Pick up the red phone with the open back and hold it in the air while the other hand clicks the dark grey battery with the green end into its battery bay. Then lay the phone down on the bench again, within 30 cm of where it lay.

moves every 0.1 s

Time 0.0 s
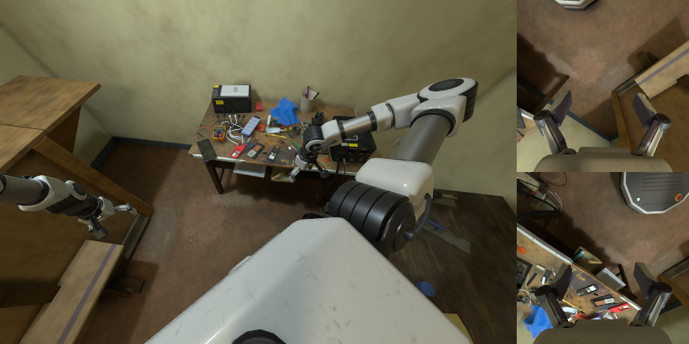C558 R549663350500600500421500439096e615567340 L377659294500600500421500439096e399535264

R501498498 L500499499
R501501498e498500501 L500502499
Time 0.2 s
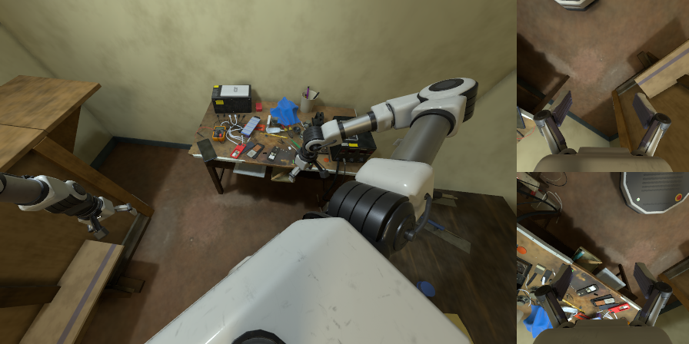C558 R549663350500600500421500439096e615567340 L377659294500600500421500439096e399535264

R501507498e498506501 L500508499e500510501
R501515499e498514501 L500516498e499519501
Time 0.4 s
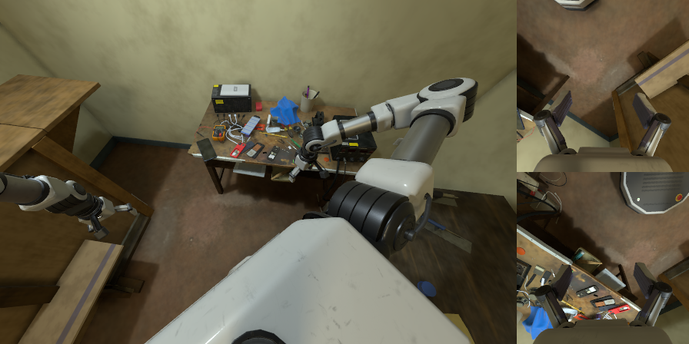C558 R549663350500600499421500439096e615566340 L377659294500600500421500439096e399534265

R501522499e493513505 L500523498e499525501
R501528499e484505512 L500529499e498530502
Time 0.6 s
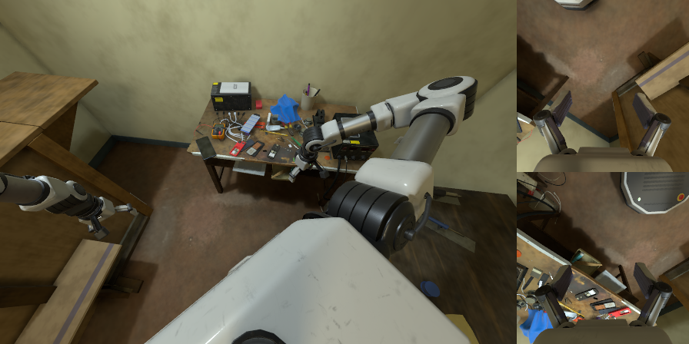C558 R549663350500600499421499439096e614565341 L377660294500600500421500439096e399534265

R501526498e487508510 L499527499e499529502
R500521499e495516504 L499522499e500524501
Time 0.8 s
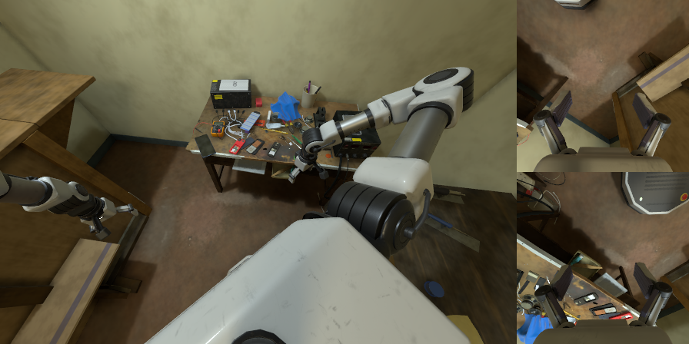C558 R549665349500600499421500439096e612562343 L377661294500600500421500439096e399535265

R500519498e499521501 L500520498e500523500
R501521498e497519503 L501522498e500525501
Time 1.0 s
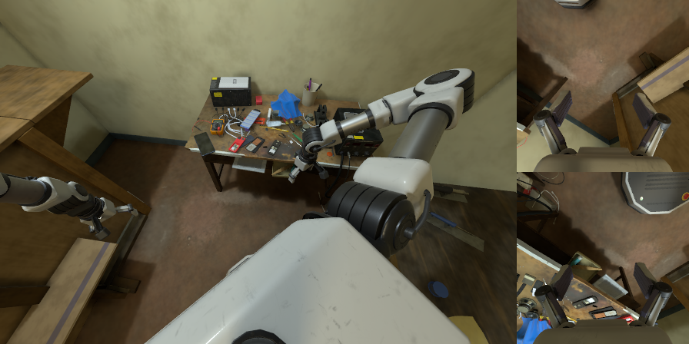C558 R549664350500600499421500439096e612562343 L377660294500600500421500439096e399535265

R501521498e498520502 L500522499e500525501
R501520499e501523500 L500521499e500523500
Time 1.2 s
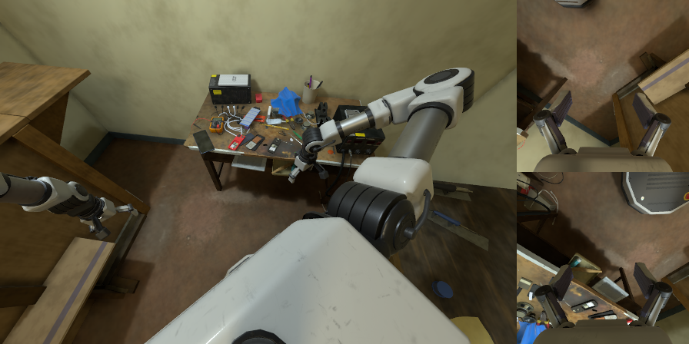C558 R549664350500600499421500439096e612563343 L377660294500600500421500439096e399536265

R501516499e510534492 L500516499e501520499
Re510526492 L500508498
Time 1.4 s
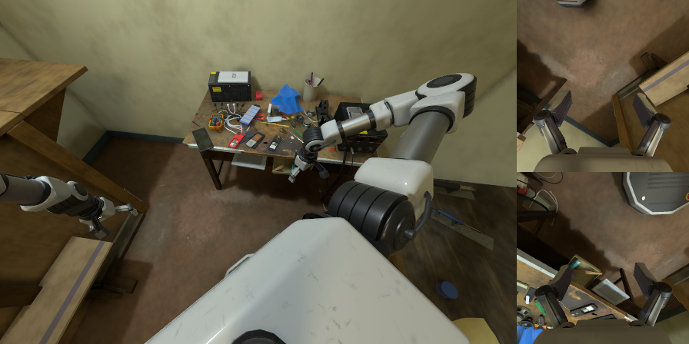C558 R549663350500600499421499439096e614564341 L377659294500600500421500439096e399535264

R501501498
Re498497501
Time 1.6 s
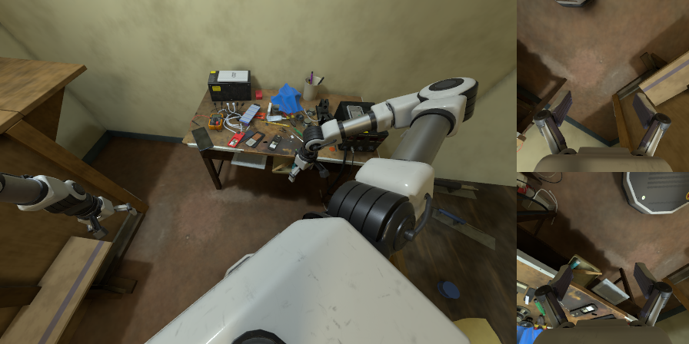C558 R548663350500600499421500439096e615567340 L377658294500600500421500439096e399535264

hold
hold
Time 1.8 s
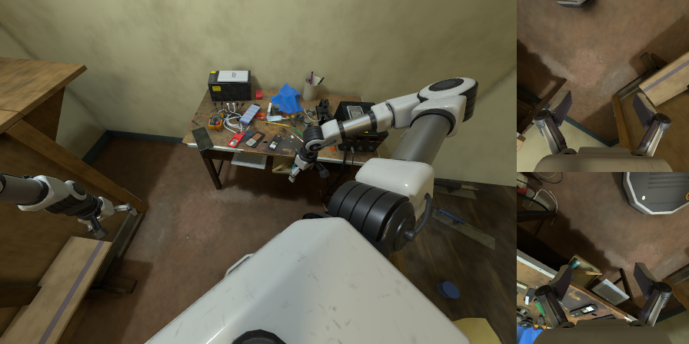C558 R549663350500600499421500439096e615567340 L377659294500600500421500439096e399535264

hold
R501499499
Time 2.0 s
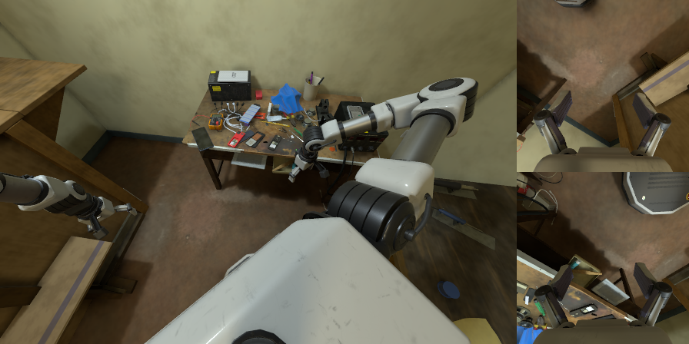C558 R549663350500600499421500439096e615567340 L377659294500600500421500439096e399535264

R501499504502501501500
R499500513506501502500 L500500499
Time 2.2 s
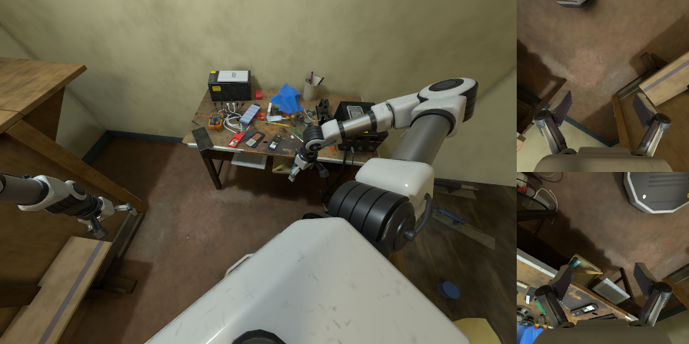C558 R549663351499600501420500439096e615567340 L377659294500600500421500439096e399535264

R497502525510502504500
R496502537514503505500
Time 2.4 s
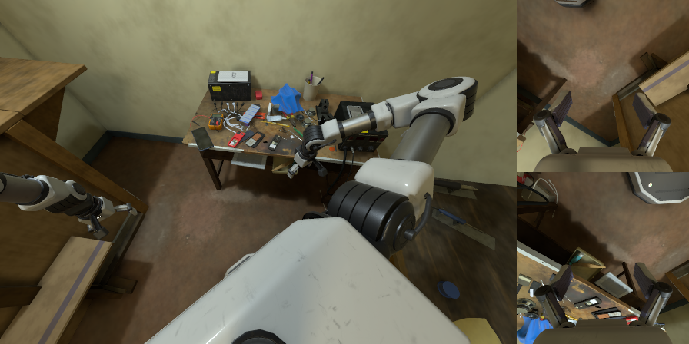C558 R548664357496600508420502440096e615567341 L377659294500600500421500439096e399535264

R493500548518503508500
R491497556521501510500
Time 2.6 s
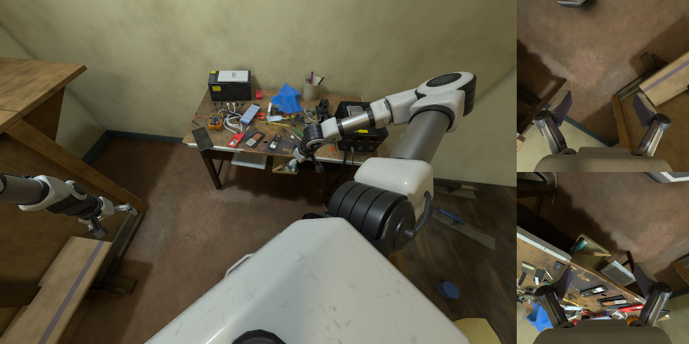C558 R546664367491598520418505443096e613565342 L377659294500600500421500439096e399535264

R488494561522498512500
R485490561523494513500
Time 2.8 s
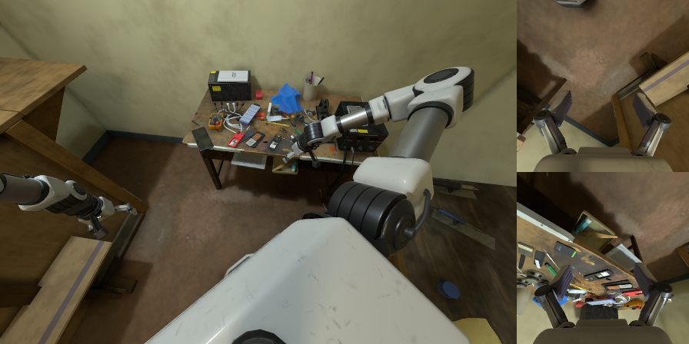C558 R543663379483593534419507442096e611563343 L377659294500600500421500439096e399535264

R481488558522489514500
R479487549518485513500
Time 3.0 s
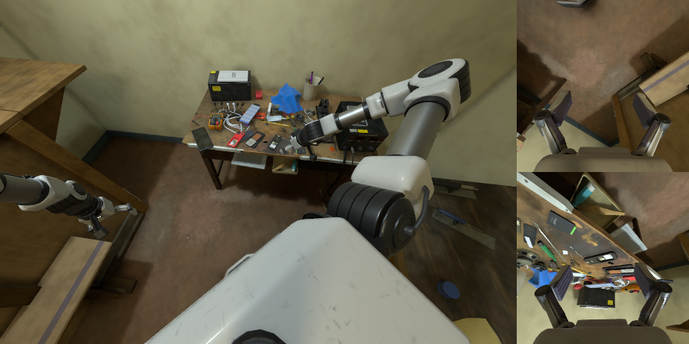C558 R539661391472585544423508437096e608560345 L377659294500600500421500439096e399535264

R480488539514480511500
R483492526509476508500
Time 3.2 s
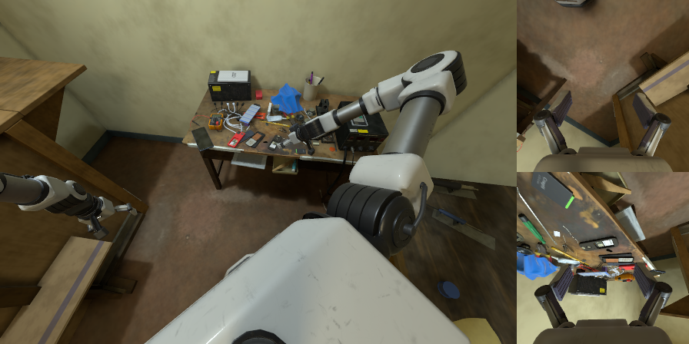C558 R535659398460579546432509427096e604557348 L377659294500600500421500439096e399535264

R488499514504473503500
R497507503498472498500
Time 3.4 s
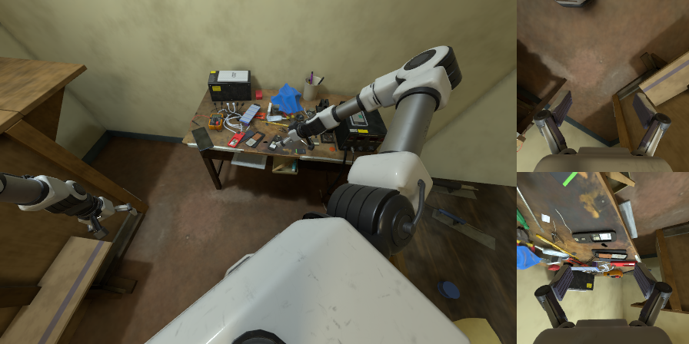C558 R533660401451578539447509416096e601556350 L377659294500600500421500439096e399535264

R508513495494473491500
R520517492491476486500e479495511
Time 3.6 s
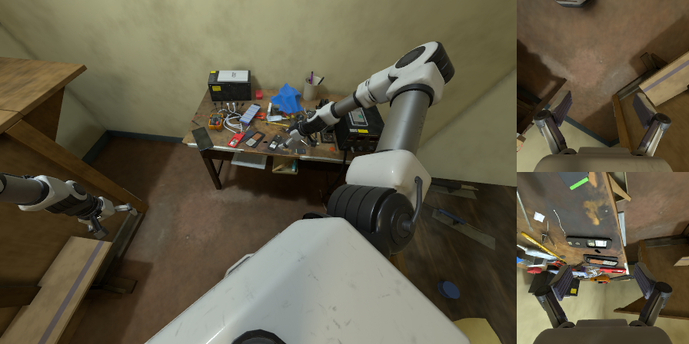C558 R535664400451583526464508407096e597556352 L377659294500600500421500439096e399535264

R530517491490479481500
R540518493490482476500
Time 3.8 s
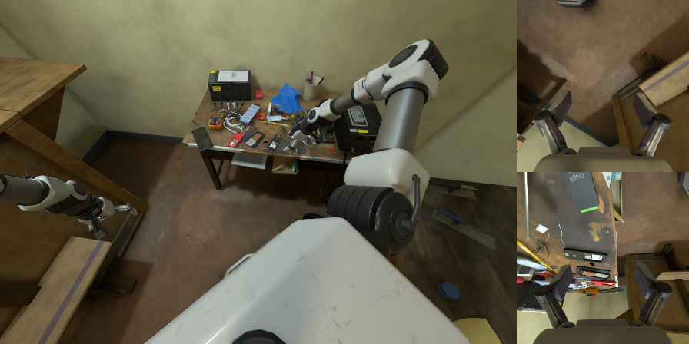C558 R541667399459590514478505403096e594555354 L377659294500600500421500439096e399535264

R544513497491486475500
R544509500492489475500
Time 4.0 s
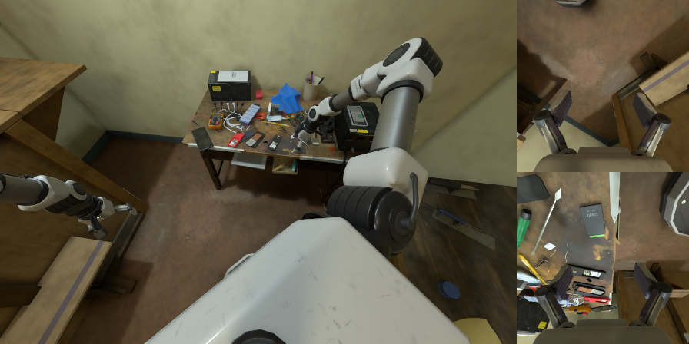C558 R550670398474596506488503401096e591554355 L377659294500600500421500439096e399535264

R540505502494492477500
R534501503497495480500
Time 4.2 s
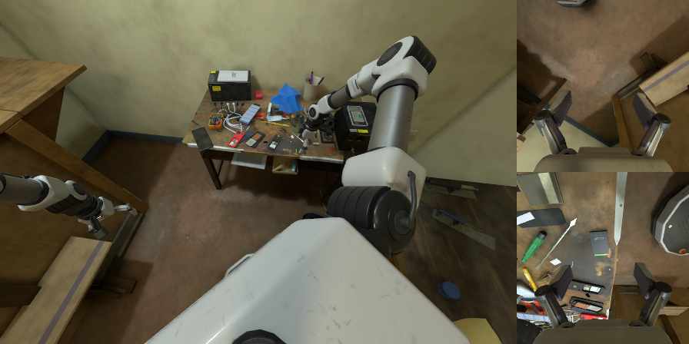C558 R558671399488599501494500400096e588554356 L377659294500600500421500439096e399535264

R526499503498497485500
R517498502499498490500
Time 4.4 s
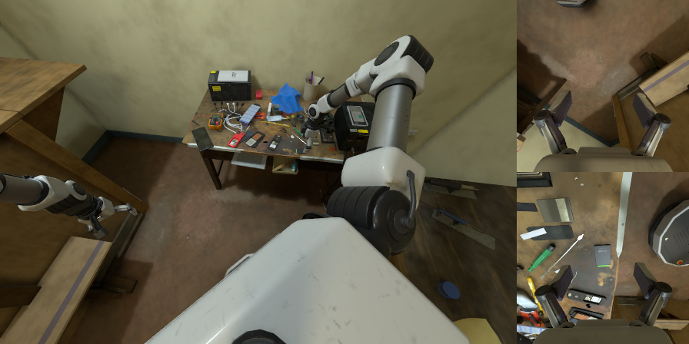C558 R563671400497600500495500400096e586554357 L377659294500600500421500439096e399535264

hold
hold
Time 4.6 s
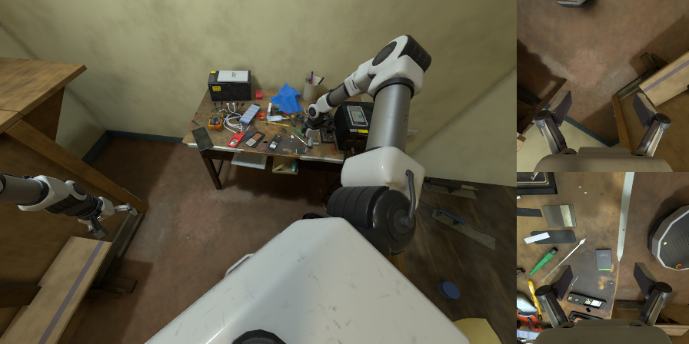C558 R564671401500600500496500400096e585554357 L377659294500600500421500439096e399535264

hold
hold
hold
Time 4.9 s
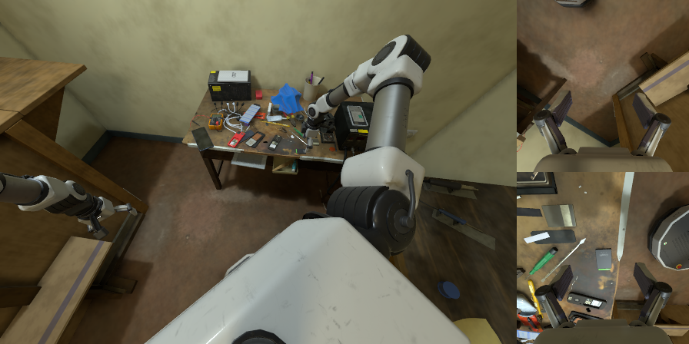C558 R564671401500600500496500400096e585554357 L377659294500600500421500439096e399535264

R500497497
hold
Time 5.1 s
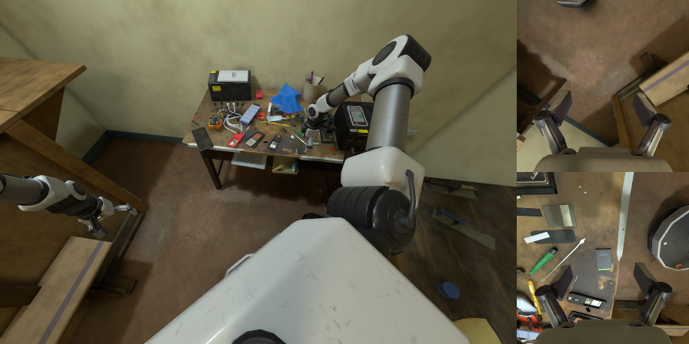C558 R564671400500600500496500400096e585554357 L377659294500600500421500439096e399535264

R500497497
hold
hold
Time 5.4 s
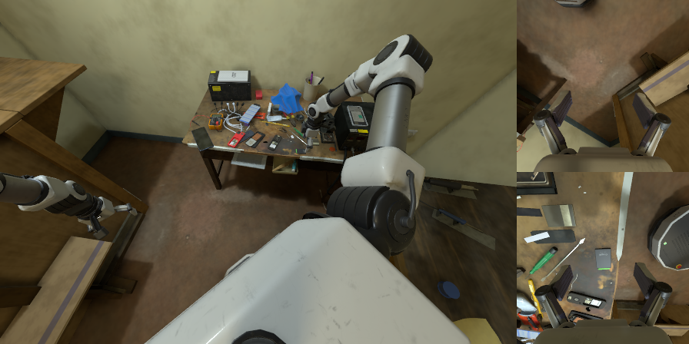C558 R564671400500600500496500400096e586554357 L377659294500600500421500439096e399535264

R500504498500500500496
R500510498500500499460
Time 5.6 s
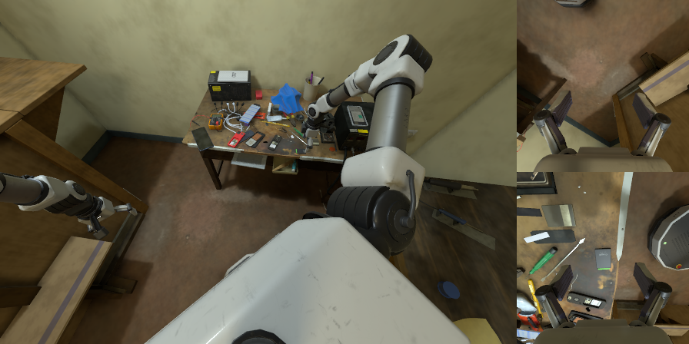C558 R564671400500600500496500400093e585554357 L377659294500600500421500439096e399535264

R500517497500499499460
R500520498501499499469
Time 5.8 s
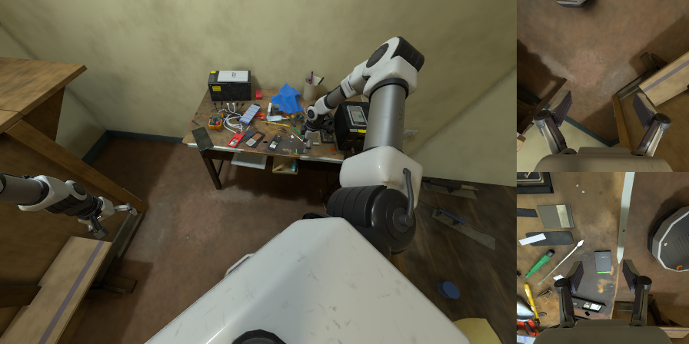C558 R564675400501600500496500400054e582555359 L377659294500600500421500439096e399535264

R501519498501499500500
R500514498
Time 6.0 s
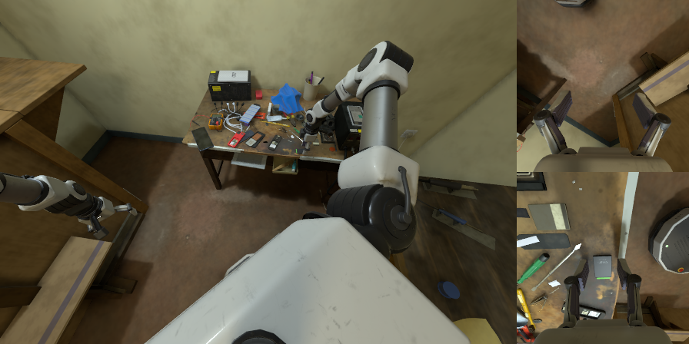C558 R564679400501600500497500400048e579558360 L377659294500600500421500439096e399535264

R500508497
R500503498
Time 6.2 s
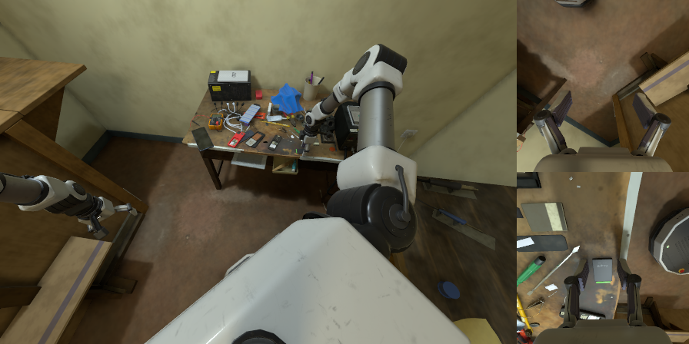C558 R564682400501600500497500400048e577559361 L377659294500600500421500439096e399535264

hold
R500499498
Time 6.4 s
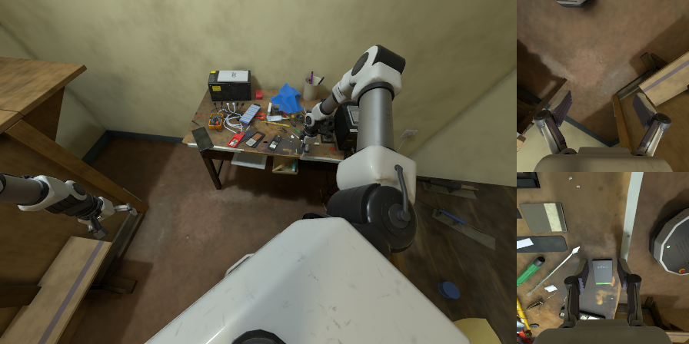C558 R564682400501600500497500400048e577560361 L377659294500600500421500439096e399535264

hold
hold
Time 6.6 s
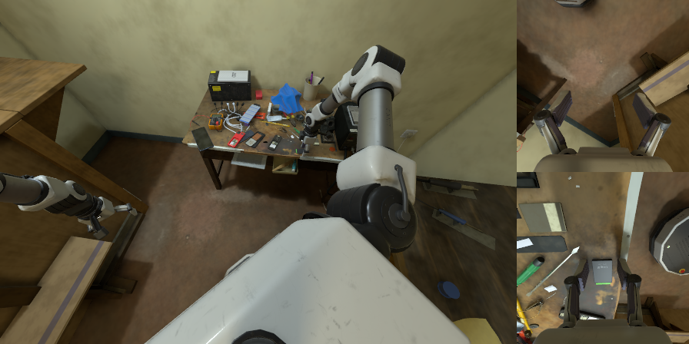C558 R564682400501600500497500400048e577560361 L377659294500600500421500439096e399535264

hold
R500498498500500500460
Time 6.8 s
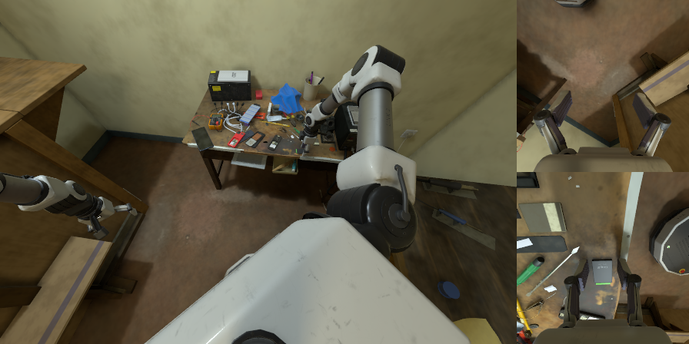C558 R564682400501600500497500400048e577560361 L377659294500600500421500439096e399535264

R500498498500500500460
R500498499500500500460
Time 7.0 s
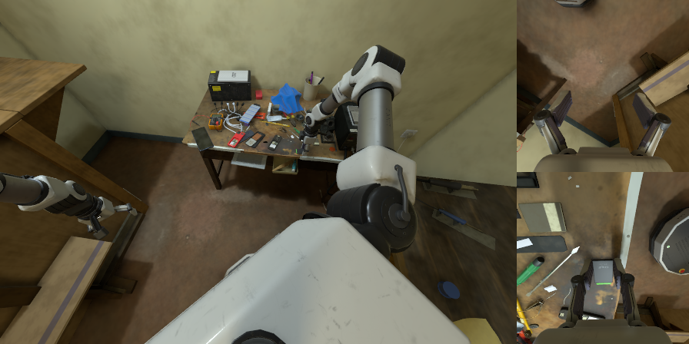C558 R564682400500600500497500400033e577560361 L377659294500600500421500439096e399535264

R500498499500500500467
R500498498
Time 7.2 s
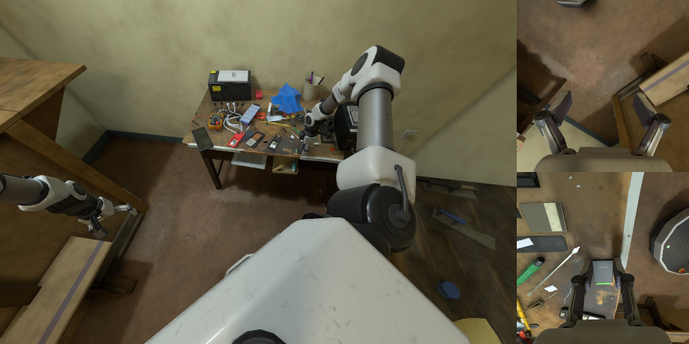C558 R564682400500600500497500400033e577560361 L377659294500600500421500439096e399535264

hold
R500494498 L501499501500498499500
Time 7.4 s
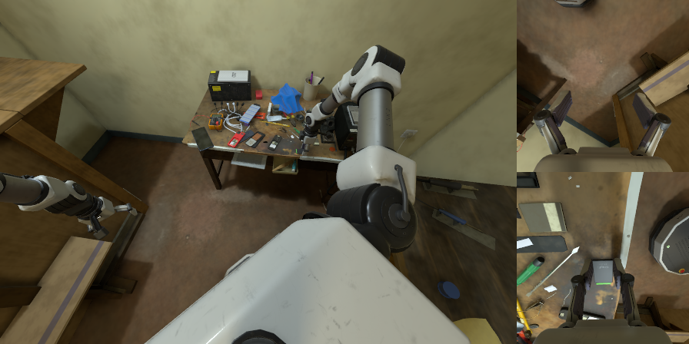C558 R564682400500600500497500400033e577560361 L377659294500600500421500439096e399535264

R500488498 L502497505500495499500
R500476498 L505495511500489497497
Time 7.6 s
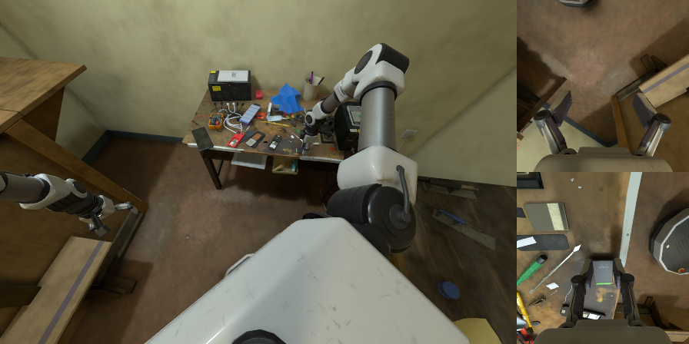C558 R564680400500600500497500400033e578559361 L377658295501600499424500435096e400535264

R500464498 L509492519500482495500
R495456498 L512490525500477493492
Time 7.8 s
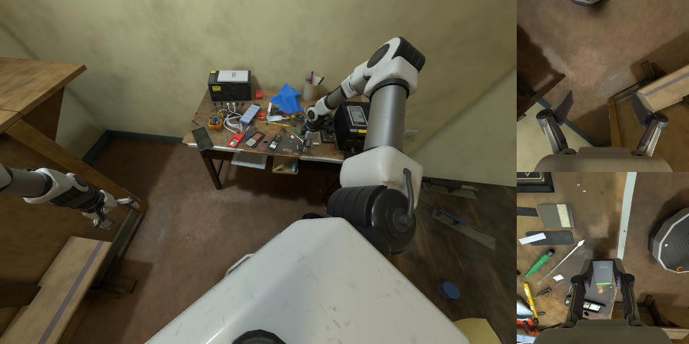C558 R564672400500600501497501400034e583555358 L379657300505600500434503425090e401535266

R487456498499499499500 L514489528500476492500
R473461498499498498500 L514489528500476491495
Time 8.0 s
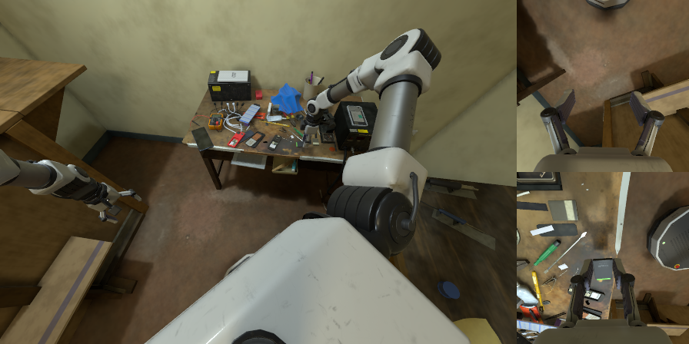C558 R561664400501600500498500400034e587551356 L382655306510600501447506415085e403536268

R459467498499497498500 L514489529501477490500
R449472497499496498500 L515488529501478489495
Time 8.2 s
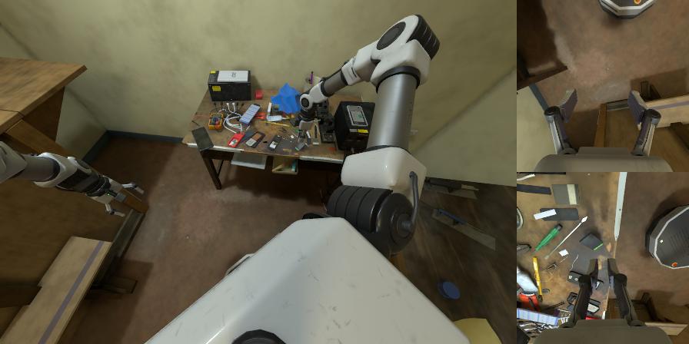C558 R552658400503600500500500400004e582545356 L385652312516599503461509408080e405537269

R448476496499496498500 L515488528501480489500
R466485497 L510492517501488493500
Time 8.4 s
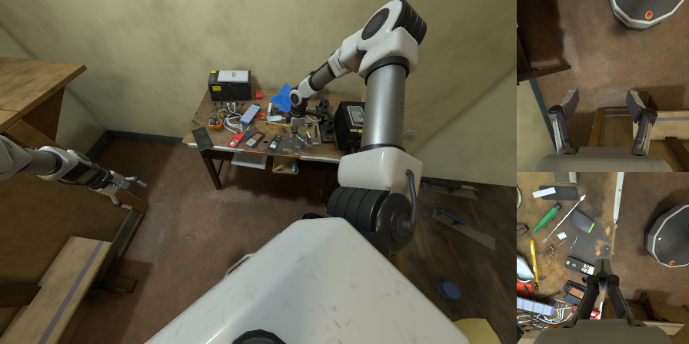C558 R542654400505600500503500400000e572540357 L388650317522597505474511404077e406538270

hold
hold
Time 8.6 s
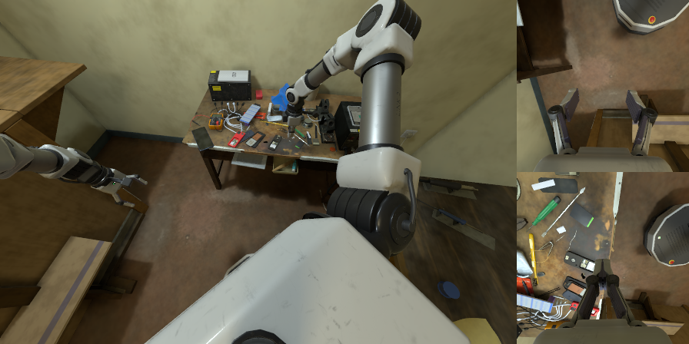C558 R541653400505600499503499400000e568538358 L389650318523597506476512404077e407538271

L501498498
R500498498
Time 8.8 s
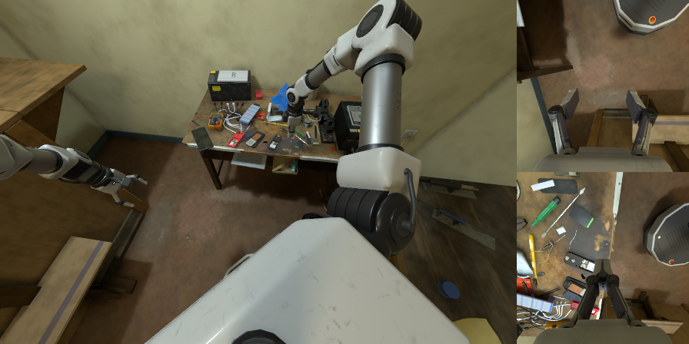C558 R541653400504600499503499400000e568538358 L388650318523597506476512404077e406538271

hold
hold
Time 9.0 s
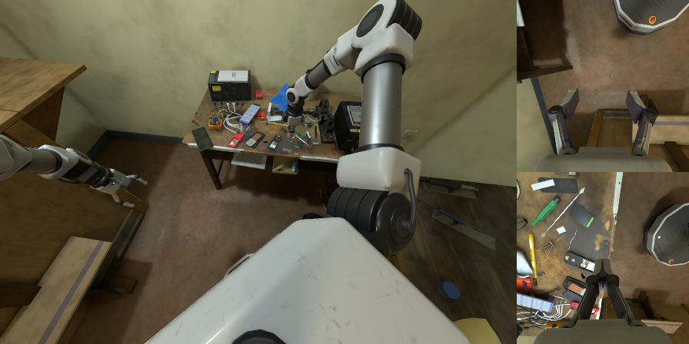C558 R541653400504600499503499400000e568538358 L388650318523597506476512404077e406538271

hold
hold
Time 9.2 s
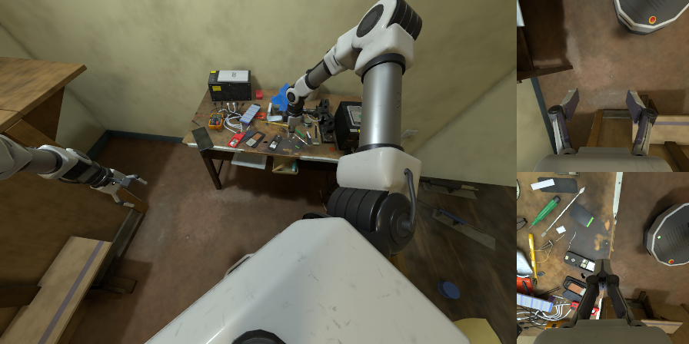C558 R541653400504600499503499400000e568538358 L388650318523597506476512404077e406538271

R505503502500493500500
R511507507499485501517
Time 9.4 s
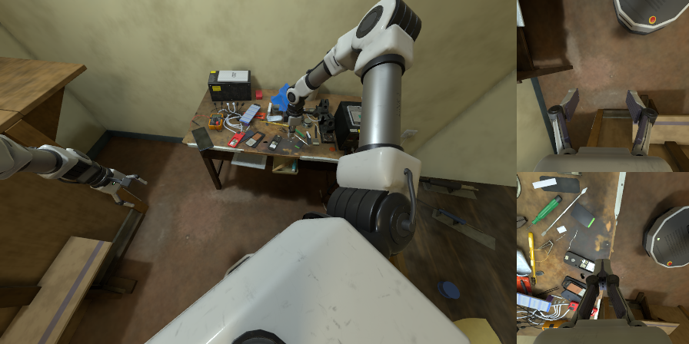C558 R542654401504600499509499400000e568539358 L388650318523597506476512404077e406538271

R520515514499474502500
R527521519499464502540
